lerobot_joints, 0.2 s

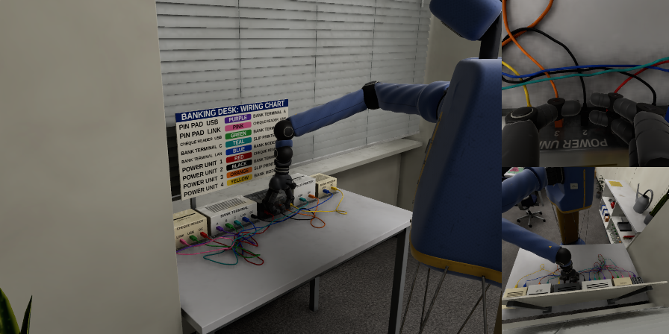R joints 88 56 -106 102 -69 -7 73, 742 -391 32, 7 3 -100, 45 89 6, 12, tips 0 -18 159, 15 16 160, -15 17 160. Torso joints 738. Camera 118 1081 721, 44 -85 -29, -89 -45 -2
{"j1.pos": 87.8, "j2.pos": 55.5, "j3.pos": -105.7, "j4.pos": 102.0, "j5.pos": -68.9, "j6.pos": -7.1, "j7.pos": 72.5, "grip.pos": 8, "thumb_x.pos": 0.0, "thumb_y.pos": -18.3, "thumb_z.pos": 158.7, "index_x.pos": 15.2, "index_y.pos": 16.0, "index_z.pos": 160.4, "middle_x.pos": -15.2, "middle_y.pos": 16.9, "middle_z.pos": 160.1, "t1.pos": 737.9}

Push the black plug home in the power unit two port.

{"j1.pos": 87.8, "j2.pos": 55.6, "j3.pos": -105.7, "j4.pos": 102.0, "j5.pos": -68.8, "j6.pos": -7.1, "j7.pos": 72.5, "grip.pos": 3, "thumb_x.pos": 0.0, "thumb_y.pos": -15.9, "thumb_z.pos": 158.8, "index_x.pos": 15.2, "index_y.pos": 11.0, "index_z.pos": 160.4, "middle_x.pos": -15.2, "middle_y.pos": 11.9, "middle_z.pos": 160.1, "t1.pos": 737.9}
